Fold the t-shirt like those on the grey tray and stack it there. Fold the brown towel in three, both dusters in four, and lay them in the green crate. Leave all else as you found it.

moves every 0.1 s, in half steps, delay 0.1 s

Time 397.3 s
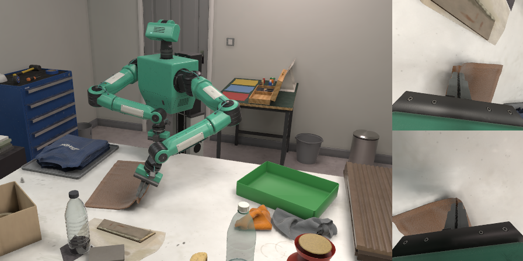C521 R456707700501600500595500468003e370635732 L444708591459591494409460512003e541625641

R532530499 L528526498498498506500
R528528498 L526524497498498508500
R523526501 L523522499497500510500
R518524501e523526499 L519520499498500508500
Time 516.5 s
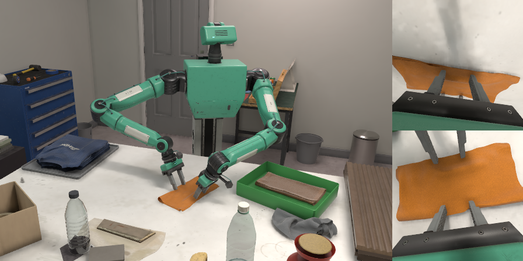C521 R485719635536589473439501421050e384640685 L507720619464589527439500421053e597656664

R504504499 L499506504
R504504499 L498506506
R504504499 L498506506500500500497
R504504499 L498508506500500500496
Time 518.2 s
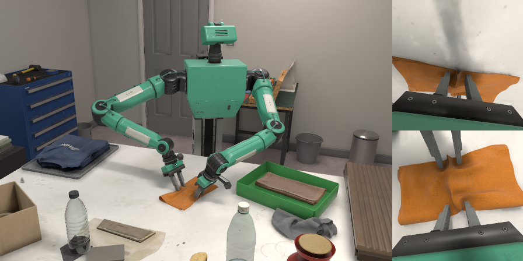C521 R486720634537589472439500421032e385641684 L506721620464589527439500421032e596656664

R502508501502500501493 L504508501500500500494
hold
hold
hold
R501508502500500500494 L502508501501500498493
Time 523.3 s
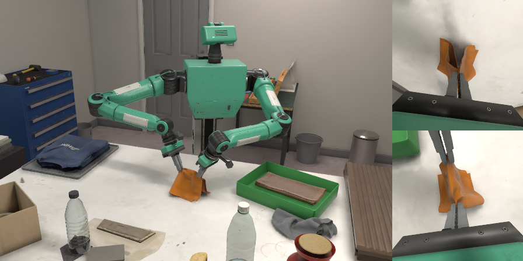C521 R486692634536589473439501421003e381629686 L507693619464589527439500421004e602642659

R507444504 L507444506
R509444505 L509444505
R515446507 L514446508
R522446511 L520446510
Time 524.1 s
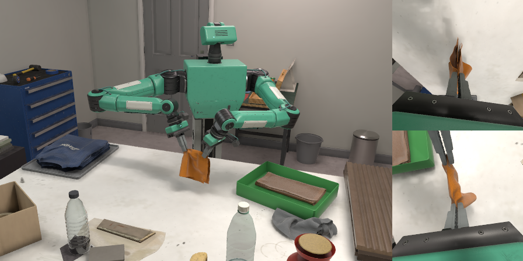C521 R493669637536589473439501421003e385624679 L514670622464589527439500421004e612633659

R514482508 L514482508
R505492504 L507492504
hold
hold
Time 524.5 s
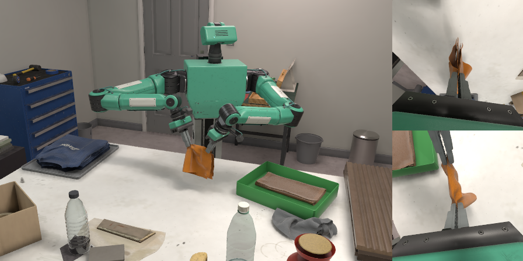C521 R495666638536589473439501421003e386624678 L516667623464589528439500421004e613632659

hold
hold
hold
R503500503
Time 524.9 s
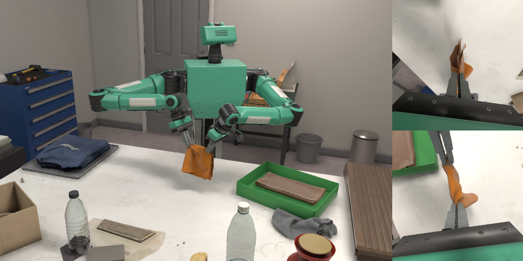C521 R495666638536589473439501421003e386624678 L516667623464589528439500421004e613632659

hold
hold
hold
hold
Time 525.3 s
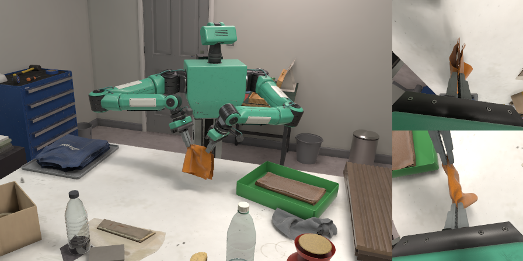C521 R496666638536589473439501421003e386624678 L516667623464589528439500421004e613632659

hold
hold
hold
hold
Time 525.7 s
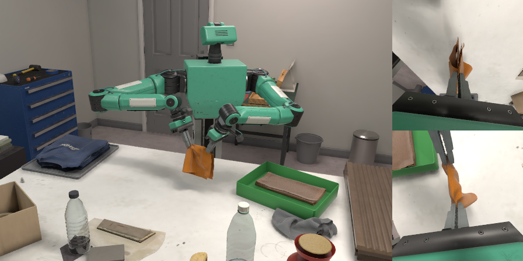C521 R496666638536589473439501421003e386624678 L516667623464589528439500421004e613632659

hold
hold
hold
hold
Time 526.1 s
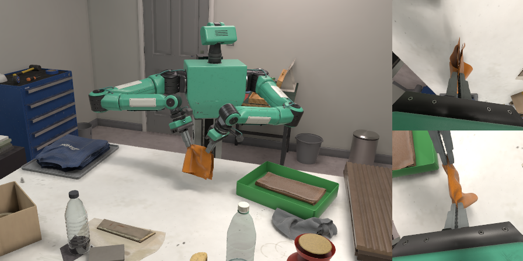C521 R496666638536589473439501421003e386624678 L516667623464589528439500421004e613632659

hold
hold
hold
hold
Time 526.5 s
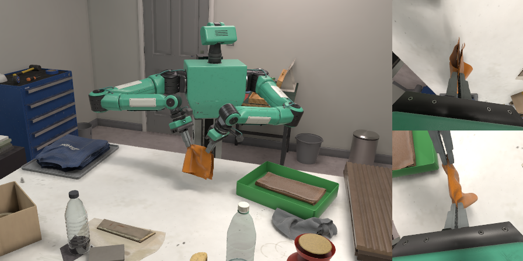C521 R496666638536589473439501421003e386624678 L516667623464589528439500421004e613632659

R513496504 L511496505
R523494507498500499500e519496479 L523494507
R535492508 L535494508
R547492512 L547492510
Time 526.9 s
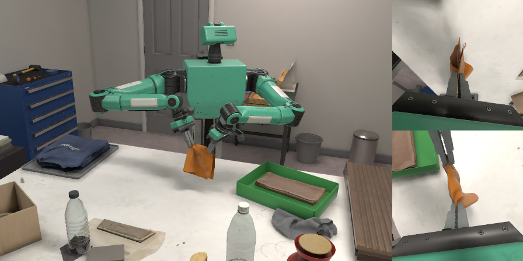C521 R499665638536589472439500421003e389624674 L519666624464589527439500421004e617632660

R557492513 L557490513
R564490515 L563490513499500498500
R573488516498502499500 L571490515
R577490515e570502440 L575490514
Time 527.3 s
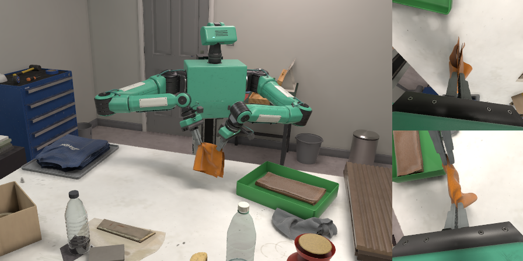C521 R512664641537589472439501421003e401625662 L532665626465590527439500421004e629631664

R577492515 L578492513500502500500
R579490513499500498500 L578492513
R579492509 L577492508499502498500
R575494506 L576492504
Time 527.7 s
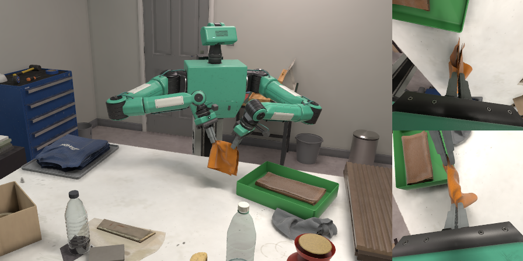C521 R529662644538588472439501421003e419626650 L549663628465590527439500421004e642631671

R571494500498500499500 L573494501
R570494498 L568496497
R565496492499500498500e563496477 L565496492498500499500
R563498485 L563496485499500498500
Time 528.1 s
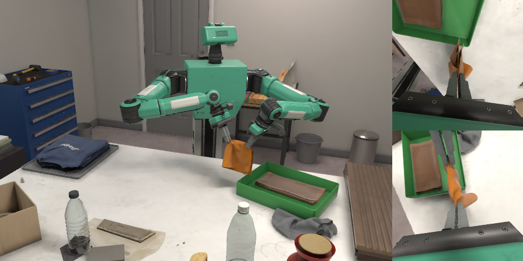C521 R545661643538588471439501421003e435626643 L565662627466590526438500421004e651630677

R560498482 L560498482499500498500
R556498479498502499500 L556500479
R557500477497502497500 L555500477
R557500477 L557500477499500498500
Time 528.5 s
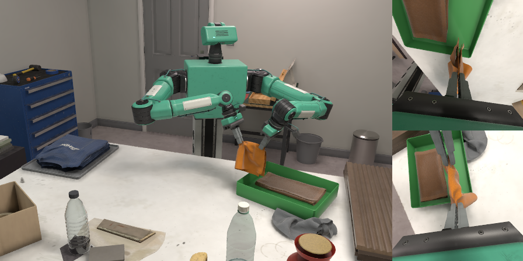C521 R559661638538588470438501422003e448626640 L578662623467591526438500421004e655629680

R555502477 L554502479
R554502479 L552504478
R552504478499500498500 L553504476499500498500
R551504476497500497500 L553504476
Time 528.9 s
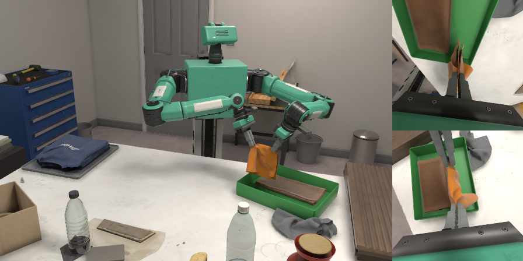C521 R572662633539587470438501422003e459627638 L591663617468591526438500421004e657628682

R551506476 L551506476
R549508475 L549508475496500499500
R548508473499500498500 L549508475
R548508473 L547508475499500498500
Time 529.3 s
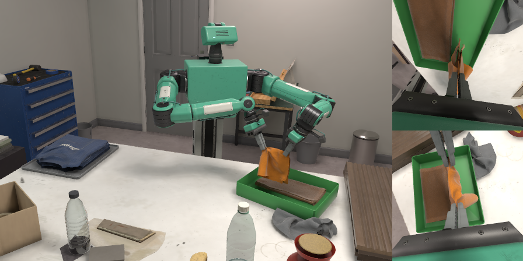C521 R585664626540586469438501421003e470628638 L605666611468592524438499421004e658628683

R545510474 L544510471
R542512473496500499500 L542510471499500498500
R540512472497500497500 L540510472
R535510473 L537510475
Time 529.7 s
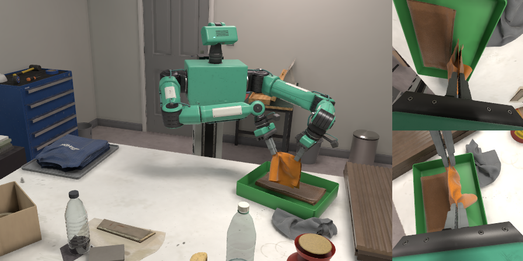C521 R594667620541586468438500421003e479629639 L614668605469592524438500421004e656627681

R530508476 L530510476499500498500
R527508479 L526510476
R523508480 L523508480
R518506482 L517506484498500499500
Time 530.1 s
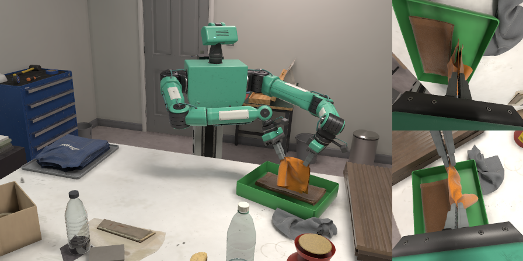C521 R602670614541585468438501421003e486630641 L622671598470592524438500421004e653626678

R512504487499500498500 L512504489
R509500492 L509502492
R503498497498500499500
hold
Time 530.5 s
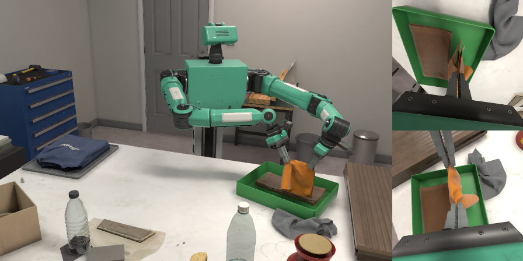C521 R604671611542585468438501421003e488630641 L624672596470593523438500421004e651626676

hold
hold
hold
hold
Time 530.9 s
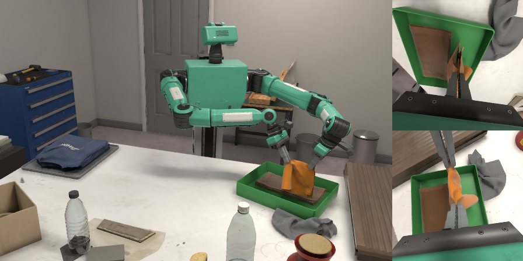C521 R604671611542585467438500421003e488630641 L624672596470593523438500421004e651626676

R493498502 L495498503
R491498502 L493496502
hold
hold
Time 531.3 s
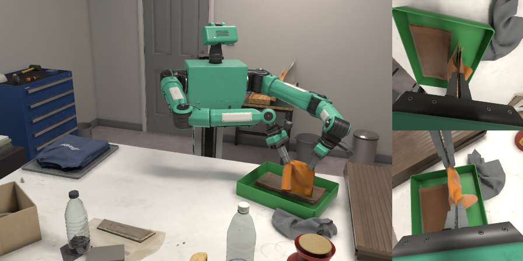C521 R603671611542585467438500421003e487630641 L623672596470593523438500421004e651626676

L497498503
hold
hold
hold
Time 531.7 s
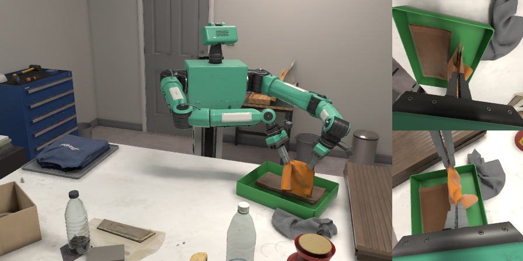C521 R604671611542585467438500421003e487630641 L623672596470593523438500421004e651626676

R498496501
hold
hold
hold
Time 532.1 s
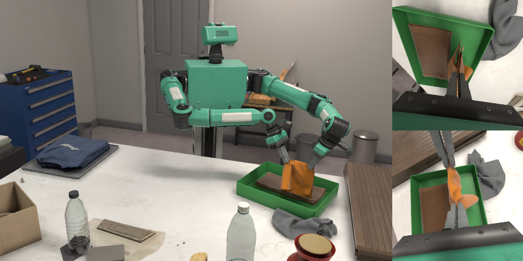C521 R604671611542585468438500421003e487630641 L623672596470593523438500421004e651626676

hold
hold
hold
hold
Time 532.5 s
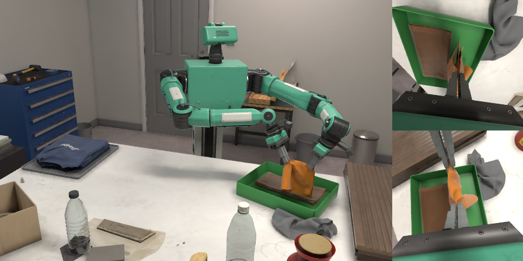C521 R604671611542585467438500421003e487630641 L623672596470593523438500421004e651626676

hold
R497504503 L499504504
R497514503 L499514504
R499522504 L499522504
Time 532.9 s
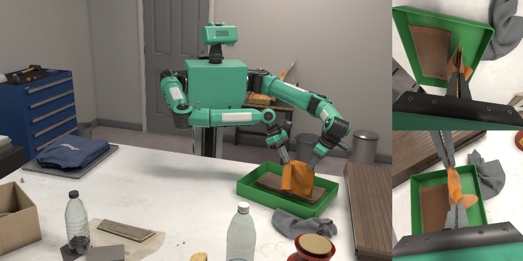C521 R603672611542585467438500421003e487631641 L623673596470593523438500421004e651627676

R500528506 L501528504
R503532509 L502532507
R505532510 L505532512
R507530512 L506530514498500499500
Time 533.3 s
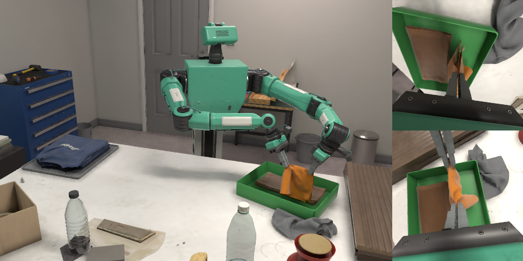C521 R604679612542585468438500421003e488635642 L624680597470593523438500421004e652630678

R507528517498500501500 L508528515496500501500
R512524522495500503500 L513524520495500503500
R515522525494500505500 L515520525494500505500
R517522528494500505500 L519522529494500505500
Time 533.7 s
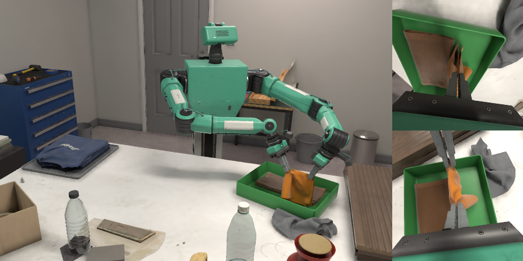C521 R607685616541585466438498421003e492637644 L627686600469593521438497421004e657634683

R517522526494500505500 L519522527494500505500
R517522526494500505500 L517522528497500503500
R517520526495500503500 L515520525495500503500
R517520528495500503500 L517520526494500505500
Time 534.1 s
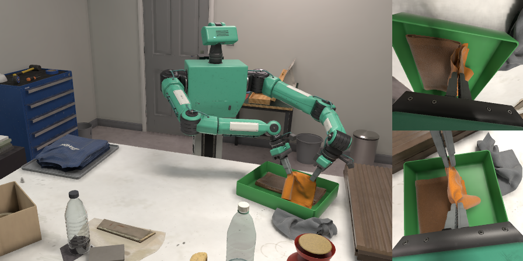C521 R612691622538585462438492422003e498639646 L631692606466593517438492422004e663637690

R515520525495500503500 L517518526494500505500
R516516524495500503500 L515516525495500503500
R512514522497500503500 L513514520497500503500
R509510517497500503500 L509512517497500503500
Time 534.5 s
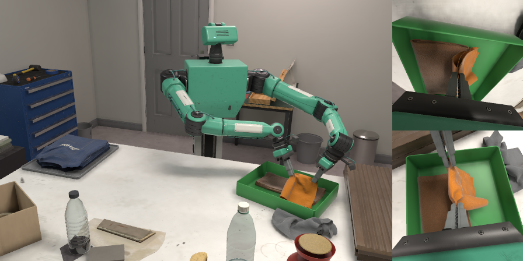C521 R616696627535584459439488422003e503641649 L636697612463592514439487422004e668639697

R505506512 L505506512
R500502506 L502500507
hold
R498498501
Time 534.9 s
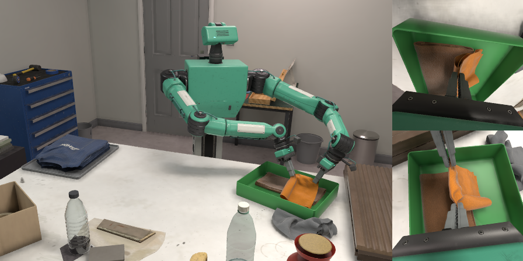C521 R617697629535584459439487422003e504641650 L637698613463592513439486422004e669639699

hold
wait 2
R503504509498500501500 L503504509498500501500
R507512517495500503500 L510512516495500503500
R514518523493500504500 L514518523494500505500
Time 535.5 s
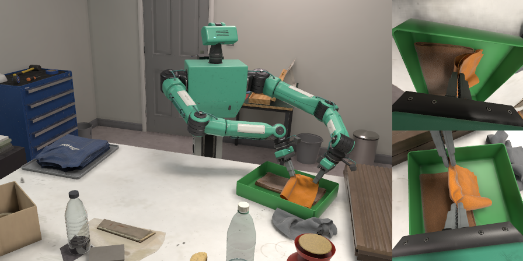C521 R618698630534584458439486422003e506642651 L638699614462592512439485422004e670640701

R516522524493500504500 L515520525494500505500
R515524525492500506500 L516524524493500504500
R515526525494500507500 L514526523492500506500
R515528525494500505500 L514526523492500506500
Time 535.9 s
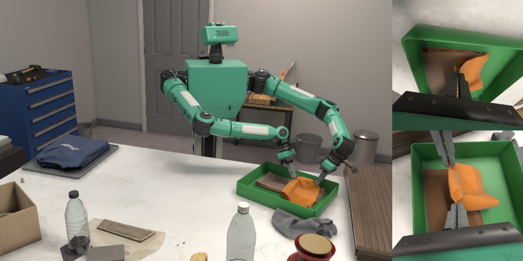C521 R622703635531583453440479423003e513644655 L642705619459591507439479423004e674642708

R514528523493500504500 L515526521494500505500
R509522517493500504500 L511522518494500505500
R507516512495500503500 L507516512495500503500
R502508507 L503506509498500501500
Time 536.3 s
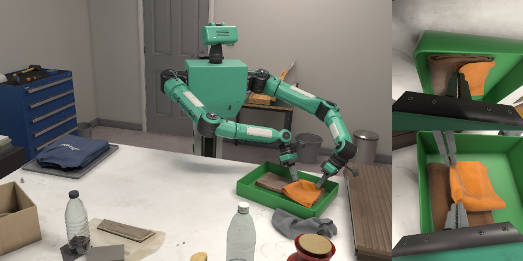C521 R625709639528582449440473424003e518646659 L645711623455589503440473424004e676644713

L499500504
hold
hold
hold
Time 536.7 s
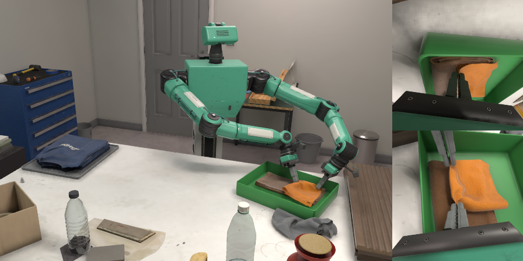C521 R625710639528581449441473424003e519647659 L645711624455589503441472425004e676644714

hold
R499498504502500499510 L499498504501500498510
R499498504502500499519 L499498504503500497518
R499496504502500499500 L501496504503500497500
R500494506503500497504 L500494506503500497504
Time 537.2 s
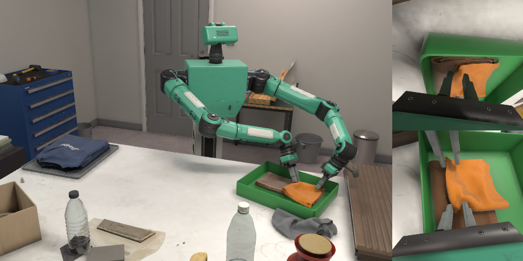C521 R626710640528582451440475424022e518647659 L646711624456590504440475424022e676644713

R502492507503500497500 L502490509503500497500
R503488509505500497500 L503486509505500497500
R505478510506500495500 L505478510505500497500
R503468511506500493500e500484494 L506468508506500495500e504480495
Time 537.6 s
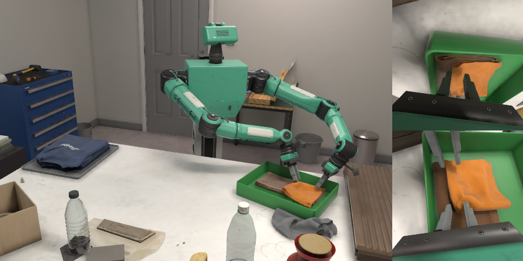C521 R627708641531583454440479423026e518646659 L647709626458591507440478423026e676642713

R492462512507500498500 L510460503504500493500
R481458515510498501500 L514452496503498490500
R475456515511498503500 L512450495501498490500
R471454514511496503500 L507450492501500490500
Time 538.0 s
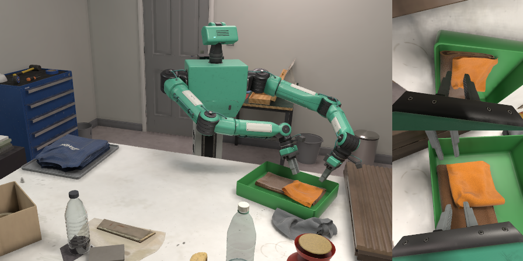C521 R623698645531587461441485421026e514642655 L650698625465593509439485422026e677637713

R465454512510492507500 L501450490498504491500
R460454507509486513503 L493452488494506492500
R456454501506482514500 L489452482490508491500
R453456496506482514500 L484454476490508491503
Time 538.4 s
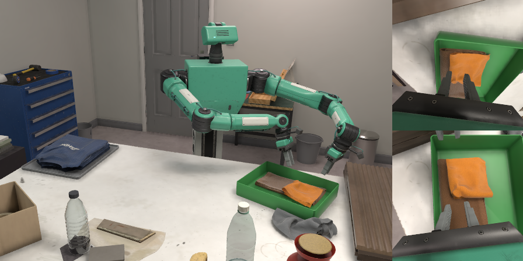C521 R616689646527591468450486415029e508636650 L649689621471595507435485426026e677633710

R447456490508482515500 L478454468492508491500
R442456485508482515500 L474456461492510491500
R435458479508482515500 L468456455492510491500
R433460474506482514500 L464458454492508493500
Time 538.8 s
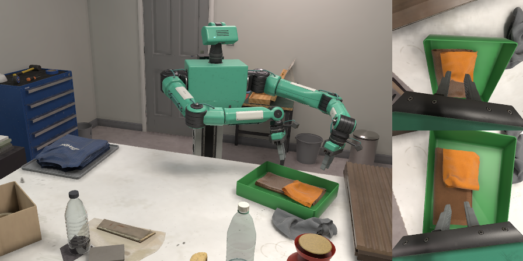C521 R602679641520595478466486407029e499629644 L643679611478597502428485432029e674630703

R433460472507484512500 L461462455492508493500
R437466473507486512500 L463466457492506491500
R448472478505488510500 L467472465493504494500
R463482485502492507500 L476482476495504496500
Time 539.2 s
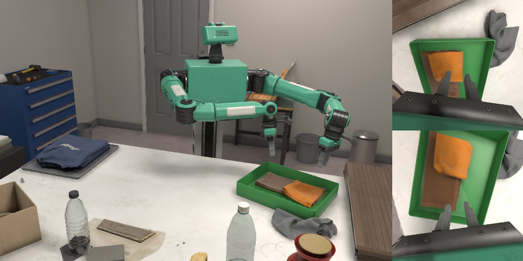C521 R590673636515598483476487404029e489624641 L636673603482598498425485435029e668628694

R481490492501496504500 L486490490
R494496500 L494496498
hold
hold
